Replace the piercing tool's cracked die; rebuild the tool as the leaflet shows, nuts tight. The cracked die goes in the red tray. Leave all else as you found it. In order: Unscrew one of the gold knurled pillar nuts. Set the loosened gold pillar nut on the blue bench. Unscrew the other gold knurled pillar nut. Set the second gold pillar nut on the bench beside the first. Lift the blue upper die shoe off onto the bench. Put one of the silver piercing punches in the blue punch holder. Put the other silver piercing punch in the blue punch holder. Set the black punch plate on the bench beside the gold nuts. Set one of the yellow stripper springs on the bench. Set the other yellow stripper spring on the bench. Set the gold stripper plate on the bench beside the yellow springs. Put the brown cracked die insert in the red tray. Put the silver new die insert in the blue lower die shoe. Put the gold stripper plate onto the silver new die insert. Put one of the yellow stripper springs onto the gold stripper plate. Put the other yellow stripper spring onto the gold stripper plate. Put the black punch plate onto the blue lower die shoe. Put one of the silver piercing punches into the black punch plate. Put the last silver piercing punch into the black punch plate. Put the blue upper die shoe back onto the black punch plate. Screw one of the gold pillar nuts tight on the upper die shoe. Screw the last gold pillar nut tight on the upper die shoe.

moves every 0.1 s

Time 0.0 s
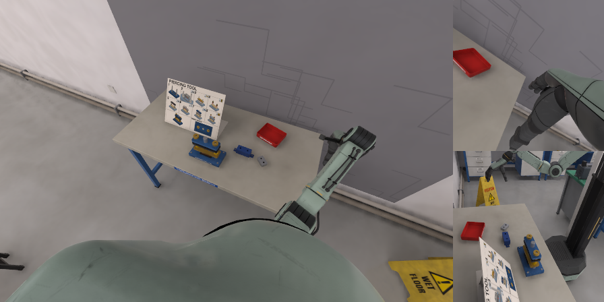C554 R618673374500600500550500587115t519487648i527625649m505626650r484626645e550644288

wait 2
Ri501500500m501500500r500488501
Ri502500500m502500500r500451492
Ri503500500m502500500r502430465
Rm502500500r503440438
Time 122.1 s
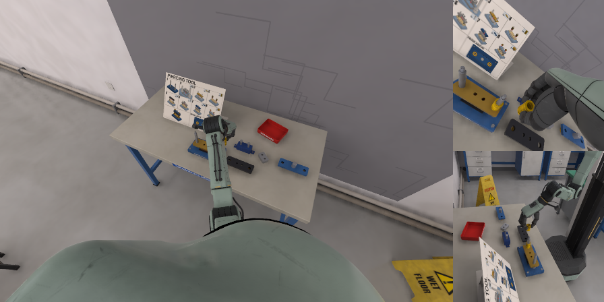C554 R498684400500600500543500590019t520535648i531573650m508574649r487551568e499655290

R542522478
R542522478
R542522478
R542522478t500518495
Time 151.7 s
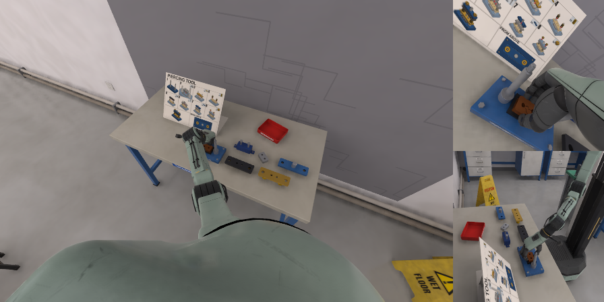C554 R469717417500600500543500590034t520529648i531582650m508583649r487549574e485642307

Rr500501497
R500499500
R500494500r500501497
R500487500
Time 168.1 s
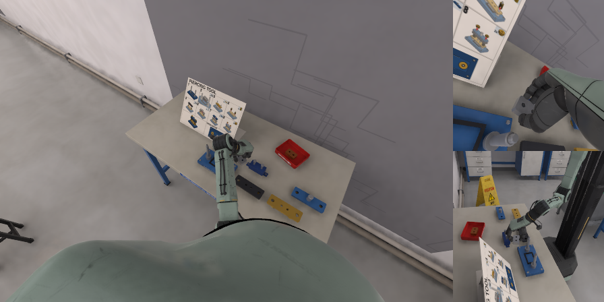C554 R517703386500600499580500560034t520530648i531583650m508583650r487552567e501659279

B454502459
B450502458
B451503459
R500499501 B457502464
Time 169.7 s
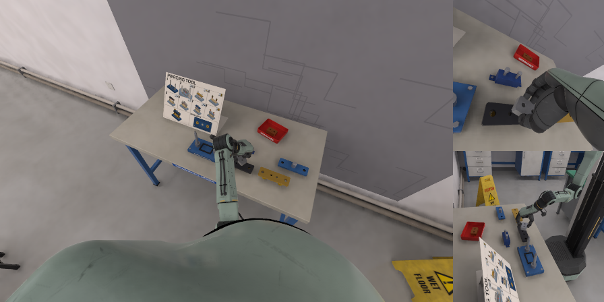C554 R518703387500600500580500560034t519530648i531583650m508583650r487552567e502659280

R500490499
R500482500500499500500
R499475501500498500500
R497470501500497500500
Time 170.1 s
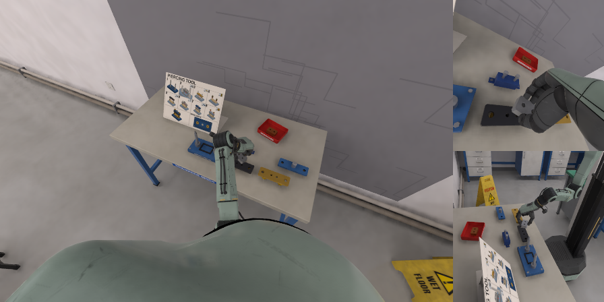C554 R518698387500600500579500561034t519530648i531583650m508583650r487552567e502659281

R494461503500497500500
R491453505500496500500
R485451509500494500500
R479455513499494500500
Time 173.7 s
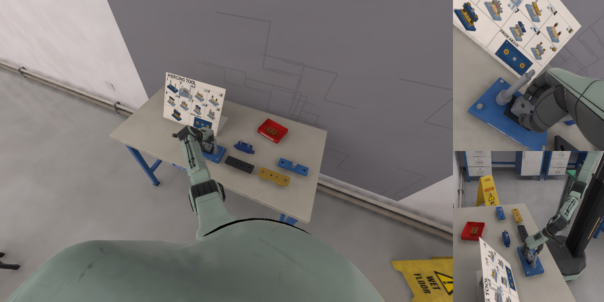C554 R469713417509600501543495590033t519530648i531582650m508582650r487552567e483641307

R499498499500500493500
R500499499501500495500
R500499500501500497500
R500500500500500498500
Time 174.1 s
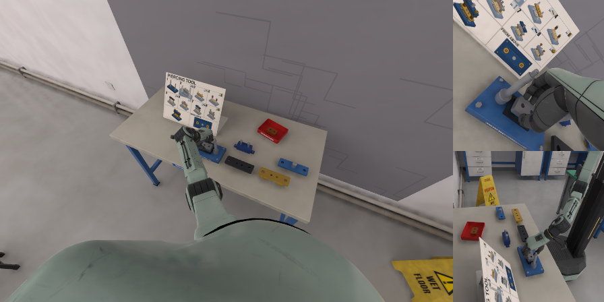C554 R469713417516599501542492590033t519530648i531582650m508582650r487552567e480640307

R499501500
R499501500
R500501499
R499500499
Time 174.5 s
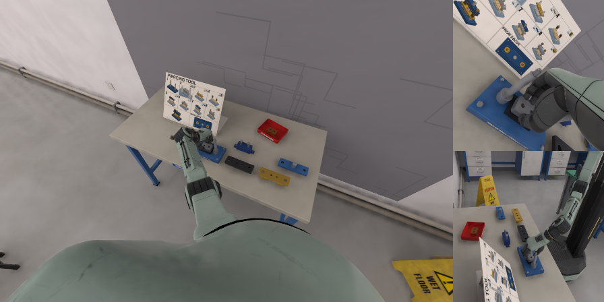C554 R469714416517599501542492590033t519530648i531582650m508582650r487552567e480639308

R498499498
R496498498
R496499498
R498501498498500502500t504525492i499486496m500486495
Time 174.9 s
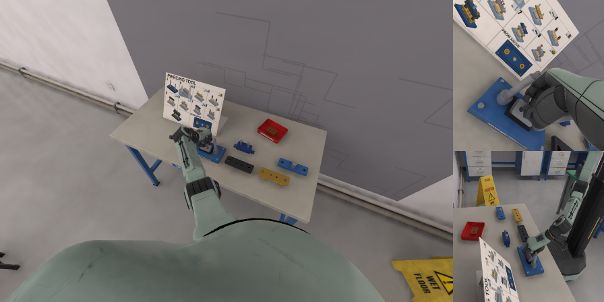C554 R468712417516599502542492590002t521553641i530575648m507574647r487552567e479639308

R499506498497500505500t502511497i499489497m500489496
R500507498496500506500t501506499
R500508497496499505500t501505499i499489497m500488496
R500509497497499504500t501506498i499488497
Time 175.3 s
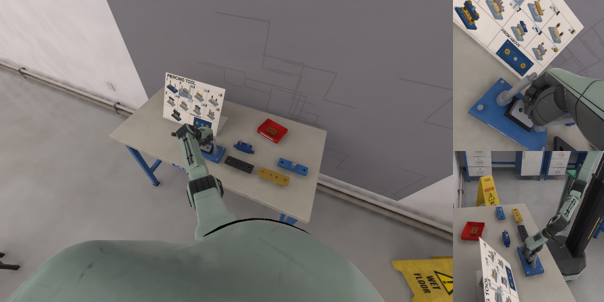C554 R468713418509600498542498591000t521557641i530573648m508573648r487552567e481639310

R500510496t501507498i499487497m500487496
R500510496498500501500t501508497m499487495
R499510495i498486496m499486495
R499509494t501507498i497485496m499485495
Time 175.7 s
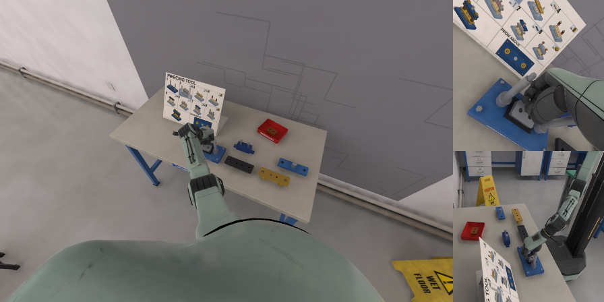C554 R469713418507600498542499591000t521561640i531572649m508571649r487552567e482638310

Ri497485495
Rt500501501i498488496m499489496r500499501
R499509492t500496502i499491497m499491496
Rt499491504i499493498m499494497r500499502
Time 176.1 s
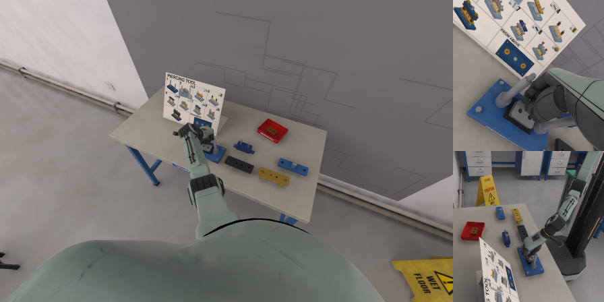C554 R469713419507600498542499591000t521562641i531571650m508570649r487551568e482638310

Rt499487505i499496498m500496498r500499503
Rt499484506i499498499m500498499r500499504
Rr500499505
Rr500499504
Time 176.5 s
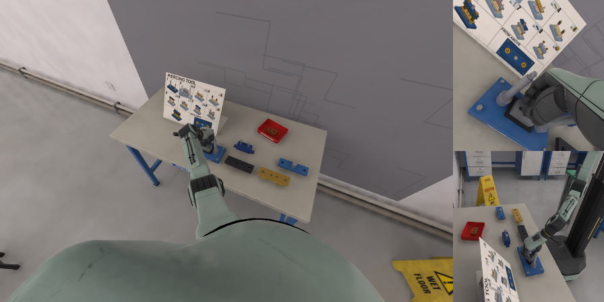C554 R469714418507600498542499591004t521550645i530572650m508574651r487550573e482638310

R499506494t499496501i500497499m500493497
R499503495t499497501i500496499
R499500495t499498501i500495499m499492497
R498497495t499499501m499491497
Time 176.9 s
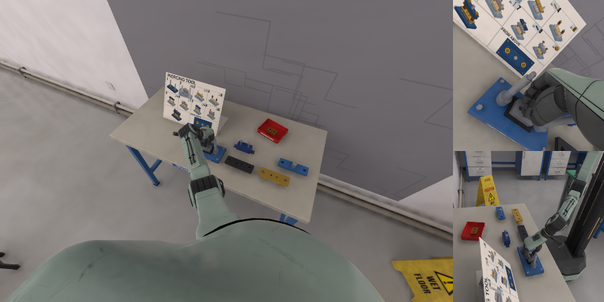C554 R469713417507600497542500591006t520548646i531572650m508574651r487549574e482639309

R499497495t500502499i499494498m499491496r500500499
R499499495t500503499m500491496
R499502496t500504498i499495498m500491496
Rt500503499i499495499r500500499
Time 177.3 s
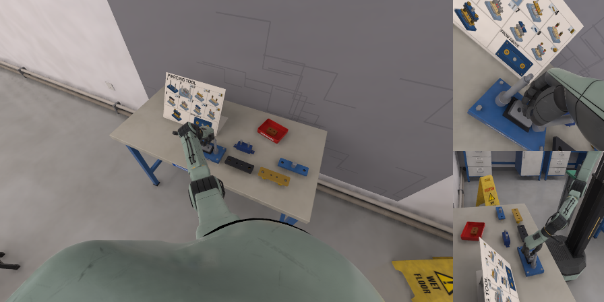C554 R469711418507600497542499591000t520552645i530569649m508572650r487549573e482639309

Rt501503499i499495499m499492497
Rt501503499i499495498m499492496
Rt501503499i499495498m499491496r500501499
Rt500503499i499494498
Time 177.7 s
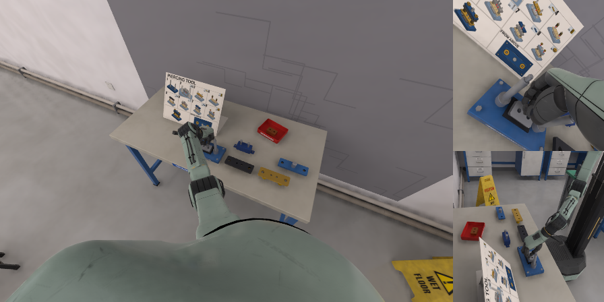C554 R469711418507600497542499591000t521554644i530568649m508571649r487550573e482639309

Rt500504498m500491496r500501499
Rt500504498i499494498r500500499
Rt501505498m500491496r500500499
Rt501505498i499493497m499490495r500500499
Rt501506498r500500499
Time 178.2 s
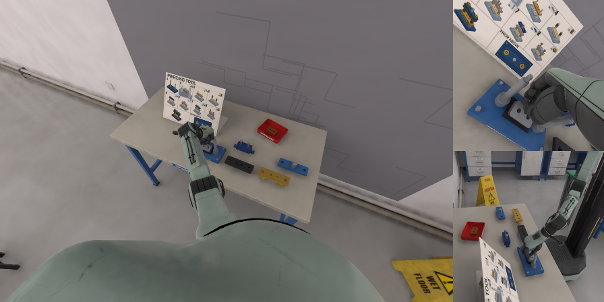C554 R469711418507600497542499591000t521556643i530567648m508570649r487550571e482639309

Rt501506497i499493497m499490495r500500499
Rt501507497i499493497m499490495r500500499
Rt502508496i499492497m499489495r500501499
Rr500501499
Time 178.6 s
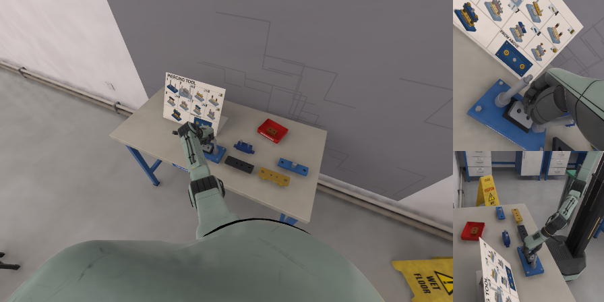C554 R469711418507600497542499591000t520557643i530567648m508569648r487551570e482639309

Rt502509496i499491497m499489495r500501499
Rt502509496m499488495r500500499
Rt502510495i498490496r500500499
Rt502510495m500488494
Rr500500499
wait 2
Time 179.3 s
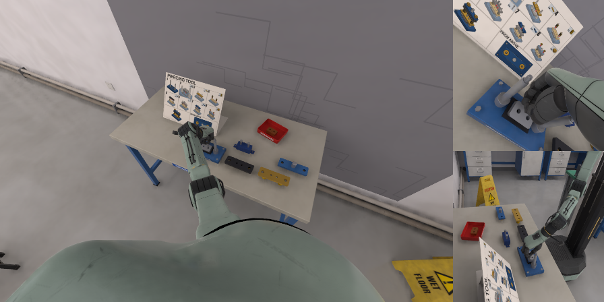C554 R469711418507600498542499591000t520558642i530567648m508568648r487551568e482639309

hold
hold
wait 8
R499501495
R498497495
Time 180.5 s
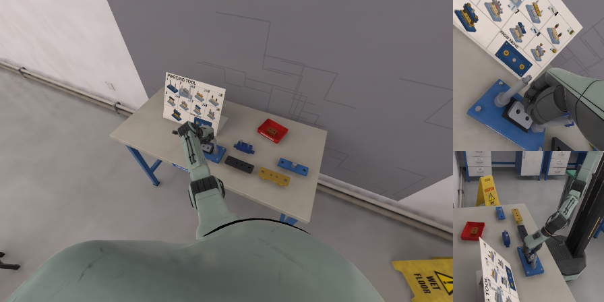C554 R469710418507600497542499591000t520558642i530567648m508566647r487551568e482639309

R499496495t502509496i499491497m499490496
R499495497t502504499i499494498m499494498
R500497499t501500501i499496499m500497499r500500501
Rt499487506i500505502m501504503r500497512
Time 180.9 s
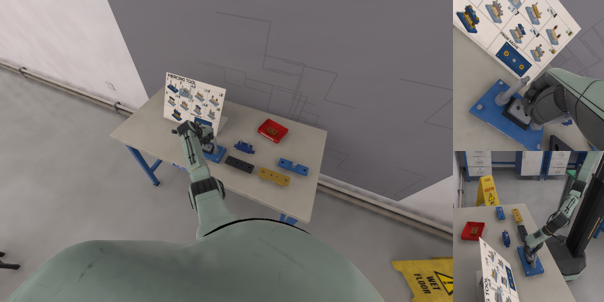C554 R469708417507600496542500591000t520556644i530567648m508564648r487551568e483640308

Rt499491505m501500502
Rt499494504i501504501m500498502
Rt500501501m500496500
R500499500t500496500i500498500m500504500
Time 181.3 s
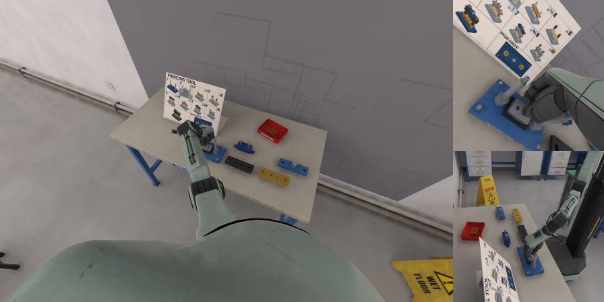C554 R469708417507600496542500591000t520548649i531571650m508563650r487548580e483640308

R500497500500501501500t500492500i500501500m500509500
R500496500501501502500t500488500i500505500m500512500
R501495499502500502500t500488500i500509500m500512500
R501495499502500502500t500488500i500511500m500512500
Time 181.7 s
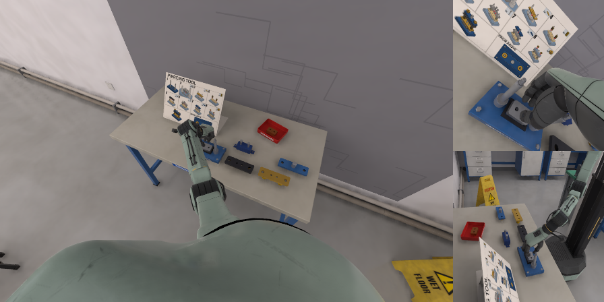C554 R469706417505600498543500590023t519535648i531577650m508577650r487548580e483641307

R501494499501501503500t500488500i500511500m500511500
R501494500501501503500t500489500i500511500m500511500
R501495500501500502500t500489500i500511500m500511500
R501496500501500502500
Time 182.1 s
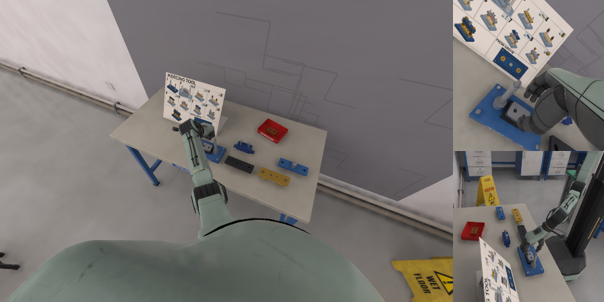C554 R469704417501600500543500590051t519522648i531591650m508592650r487548580e485643306

hold
hold
hold
hold
R500504500
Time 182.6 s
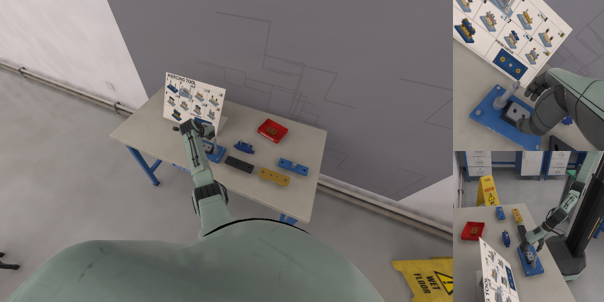C554 R469704417500600500544500590055t519519648i531593650m508594650r487548580e485643305

R501509499
R501515499
R500520500
R500520500
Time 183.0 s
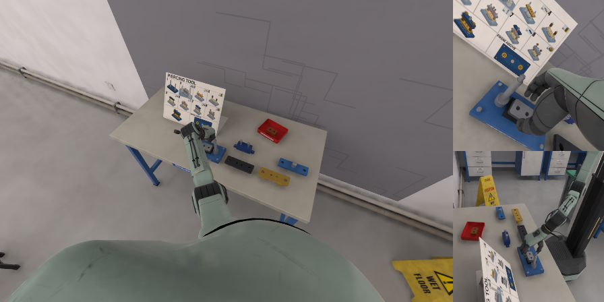C554 R469709417500600500544500590055t519519648i531593650m508594650r487548580e485643306

R500517500
R500512500
R500507500
R500503499
